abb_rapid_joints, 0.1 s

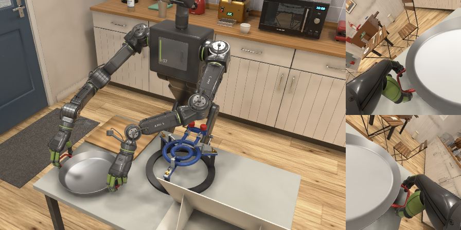R joints 52 20 -44 53 33 -53 19, 676 -214 29, 1 1 -100, 100 6 1, 57, tips 15 10 124, 24 86 125, 6 77 125, -10 40 65, -21 39 59. L joints 65 11 -79 53 36 -57 57, 659 75 29, -1 1 -100, -100 -6 1, 57, tips 15 -10 124, 23 -87 125, 6 -77 125, -10 -40 64, -21 -39 58. Torso joints 417. Base. Camera 1336 681 967, -73 -39 -56, -49 87 3
T_ROB_R: MoveAbsJ [52.0,20.4,-44.3,53.5,33.5,-53.2,19.1], vmax, fine, tool0;
T_ROB_R: g_MoveTo 57.0;
T_ROB_R: Set_thumb [14.8,9.6,124.5];
T_ROB_R: Set_index [23.7,86.4,125.3];
T_ROB_R: Set_middle [6.3,76.7,125.1];
T_ROB_R: Set_ring [-9.9,39.9,64.7];
T_ROB_R: Set_little [-21.5,39.5,58.6];
T_ROB_L: MoveAbsJ [65.1,10.8,-79.4,52.8,35.9,-56.6,57.3], vmax, fine, tool0;
T_ROB_L: g_MoveTo 57.3;
T_ROB_L: Set_thumb [14.8,-9.7,124.2];
T_ROB_L: Set_index [23.5,-86.8,125.3];
T_ROB_L: Set_middle [6.2,-77.3,124.7];
T_ROB_L: Set_ring [-10.0,-40.5,64.3];
T_ROB_L: Set_little [-21.1,-39.4,58.2];
Set_torso [417.0];
Set_base [0.0,0.0,0.0];

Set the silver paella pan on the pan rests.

T_ROB_R: MoveAbsJ [52.0,20.5,-44.3,53.7,33.4,-53.2,19.2], vmax, fine, tool0;
T_ROB_R: g_MoveTo 34.2;
T_ROB_R: Set_thumb [16.9,34.6,121.5];
T_ROB_R: Set_index [22.7,74.2,124.3];
T_ROB_R: Set_middle [6.4,65.6,121.6];
T_ROB_R: Set_ring [-9.9,39.9,61.7];
T_ROB_R: Set_little [-20.5,39.5,56.7];
T_ROB_L: MoveAbsJ [65.2,10.8,-79.4,53.0,35.9,-56.6,57.4], vmax, fine, tool0;
T_ROB_L: g_MoveTo 35.8;
T_ROB_L: Set_thumb [16.8,-36.7,120.2];
T_ROB_L: Set_index [22.5,-70.8,124.3];
T_ROB_L: Set_middle [6.2,-63.3,121.7];
T_ROB_L: Set_ring [-10.0,-40.5,61.3];
T_ROB_L: Set_little [-20.4,-39.3,56.3];
